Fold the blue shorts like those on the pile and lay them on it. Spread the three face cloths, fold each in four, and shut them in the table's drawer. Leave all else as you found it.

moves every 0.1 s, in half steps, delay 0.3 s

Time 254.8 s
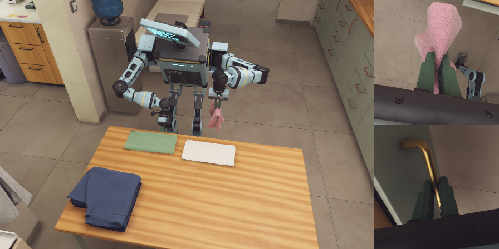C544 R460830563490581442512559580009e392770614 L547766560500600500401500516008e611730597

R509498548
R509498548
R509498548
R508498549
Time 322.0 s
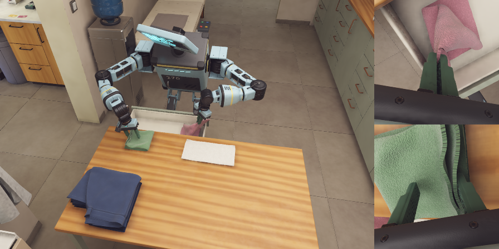C544 R422801532522597494403523512058e373744602 L520800565480598503437484576002e606745578

R500500500501500503500
hold
hold
R495500502
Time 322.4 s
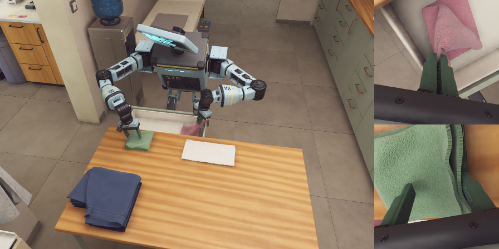C544 R423801532517598494402518512065e374742601 L520800565480598503437484576002e606745578

R489498503501500503505
R483498507
R478498507503500504500
R481498506
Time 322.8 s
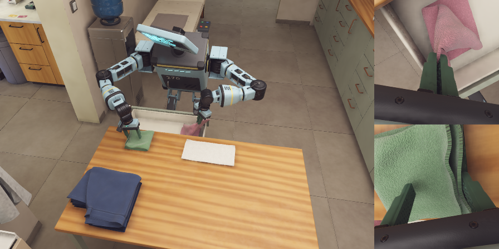C544 R422801532517598495402517512065e374742601 L520800565480598503437484576002e606745578

R487498503501500503500e495490504
hold
R497500501
hold
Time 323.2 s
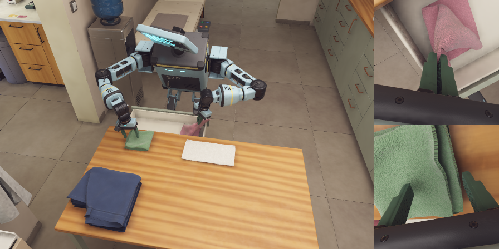C544 R418801533514599496402515513070e372742603 L520800565480598503437484576002e606745578

hold
R501506498
R502510496503498499500
R502518496
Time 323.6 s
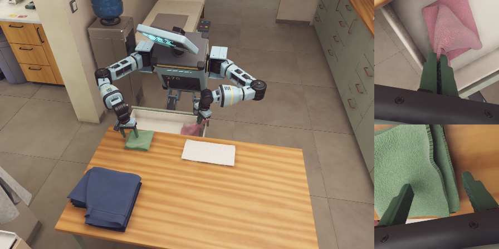C544 R417800533513599496402514513070e372741603 L520800565480598503437484576002e606745578

R500522496501500498500
R500518496501500498500
R500512496
hold
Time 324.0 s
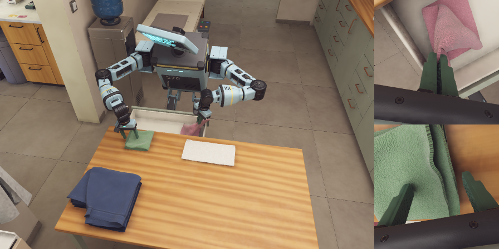C544 R417803533514599498402514512070e373742602 L520800565480598503437484576002e606745578

hold
R503506499500500500495
R504504500501500498491
R505506498
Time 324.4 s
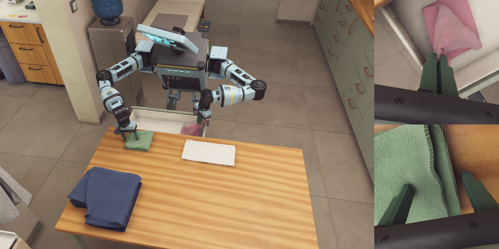C544 R417805532515599498402515512070e374743602 L520800565480598503437484576002e606745578

R503506499501502498495
R504504500499502497500
R504504500499500497496
R507504499500500496500
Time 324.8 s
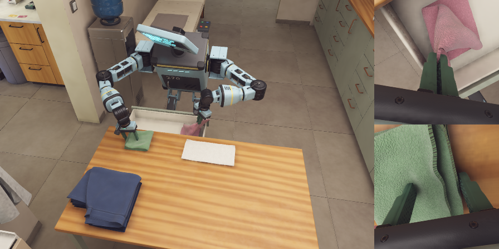C544 R418805532516599498402516512056e374744601 L520800565480598503437484576002e606745578

R505504498500500496495
R507504499500500496500
R504504500500500496495
R506506501500500496500
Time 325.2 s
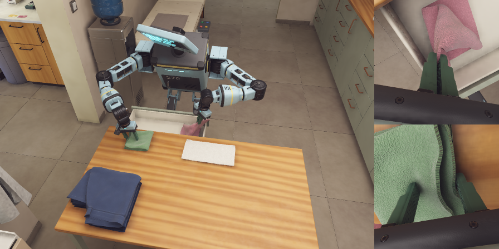C544 R419805532520598498403520512047e374744602 L520800565480598503437484576002e606745578

R504504500498500495495
R507506499499500493500
R506504501499500493496
R509506500499500493500
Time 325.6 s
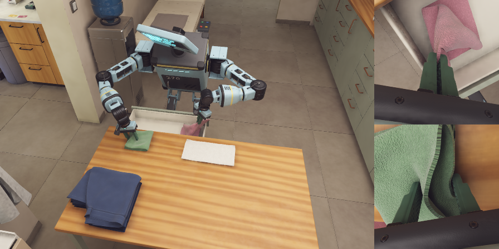C544 R420805532523597497404523512038e373745602 L520800565480598503437484576002e606745578

R507504499500500496495
R509504500
R506504501501500498495
R507504499
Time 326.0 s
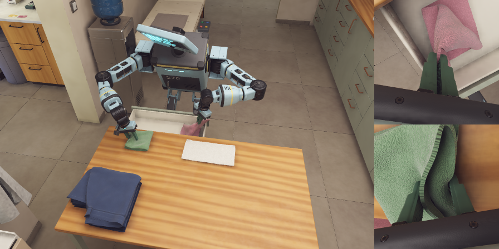C544 R421805532528596496405528512029e372746603 L519800565480598503437484576002e606745578

R507504499500500500494
R507502499
R506504501500500500490
R506504501
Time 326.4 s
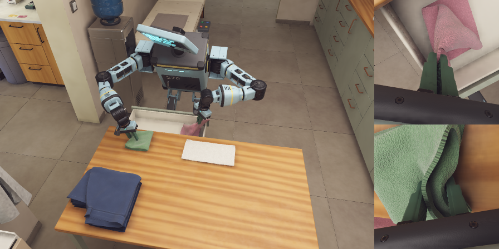C544 R422805531529596496405529512025e373746603 L520800565480598503437484576002e606745578

R504504500
hold
hold
R502504501502500501490
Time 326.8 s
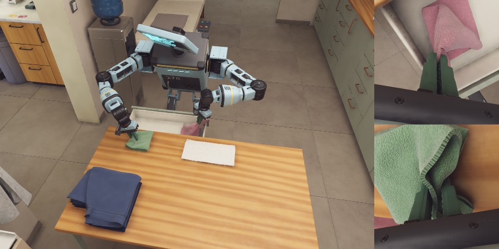C544 R423805531529596496405529512014e373746602 L520800565480598503437484576002e606745578

hold
R502504501501500498494
R502504501501500498494
R502504501500500500494
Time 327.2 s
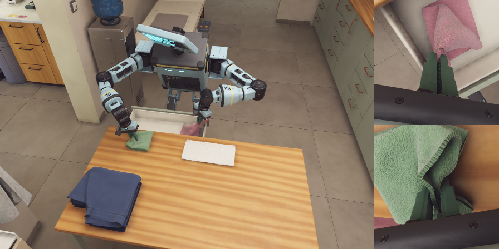C544 R424805531528596496405529512011e373746602 L520800565480598503437484576002e606745578

hold
hold
hold
hold
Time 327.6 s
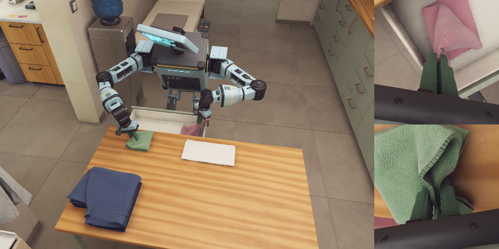C544 R424805531529596496405529512011e373746602 L520800565480598503437484576002e606745578

R502496501501500498500
R504486500
R506472501499500497500
R508462502498500495500
R507460504
R509460505500500496500
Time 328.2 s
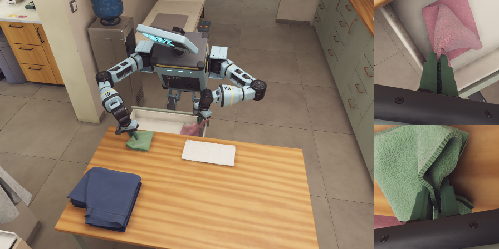C544 R424803531529596497405529512011e373746602 L520800565480598503437484576002e606745578

R509460505501500494500
R510462507501500494500e495480506
R509462509498500495500
R511462510498502495500
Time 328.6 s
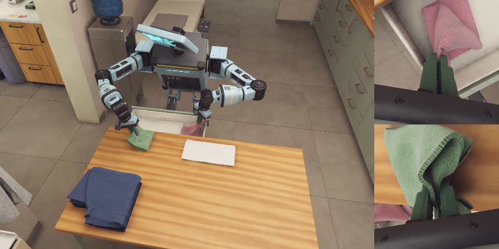C544 R426795532531595496406532512011e373743603 L520800565480598503437484576002e606745578

R511464513500502496500
R514464512500500496500
R512470511500500496500
R509480509500502496500
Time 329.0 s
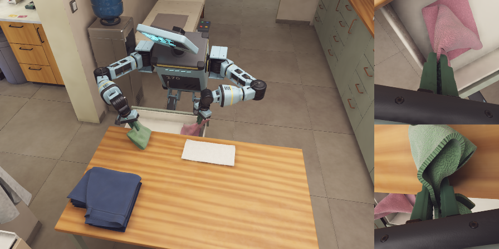C544 R428787534535594495407535513011e371739604 L520800565480598503437484576002e606745578

R503490504
R499496502499500497500
R500500500
hold
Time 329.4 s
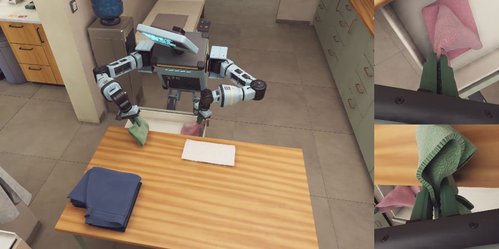C544 R430780536536593495408537513011e370737605 L520800565480598503437484576002e606745578

hold
hold
hold
hold
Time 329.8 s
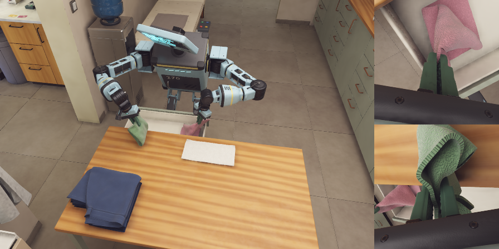C544 R430780536537593495408537513011e370737605 L520800565480598503437484576002e606745578

hold
hold
hold
hold
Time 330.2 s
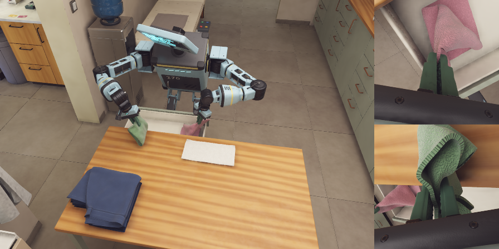C544 R430780536537593495408537513011e370737605 L520800565480598503437484576002e606745578

hold
hold
hold
hold
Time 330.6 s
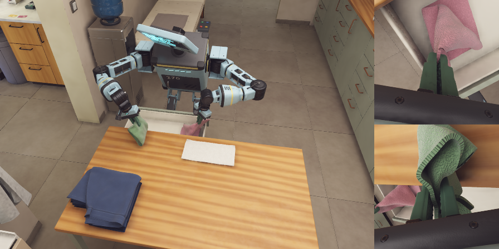C544 R430780536537593495408537513011e370737605 L520800565480598503437484576002e606745578

hold
hold
hold
hold
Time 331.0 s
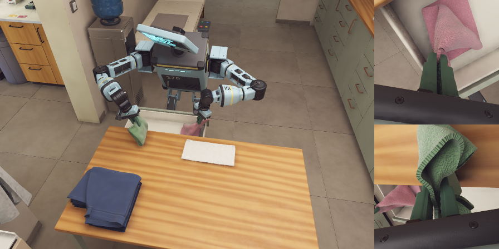C544 R430780536537593495408537513011e370737605 L520800565480598503437484576002e606745578

hold
hold
hold
hold
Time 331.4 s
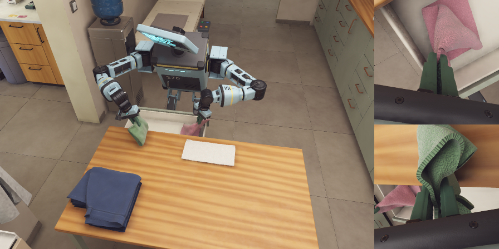C544 R430780536537593495408537513011e370737605 L520800565480598503437484576002e606745578

hold
hold
hold
hold
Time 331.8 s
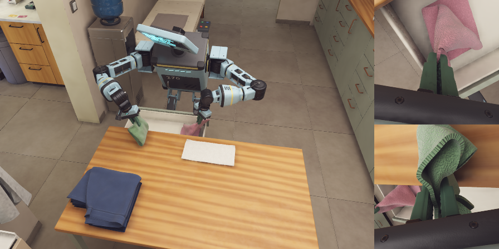C544 R430780536537593495408537513011e370737605 L520800565480598503437484576002e606745578

hold
hold
hold
R504500518
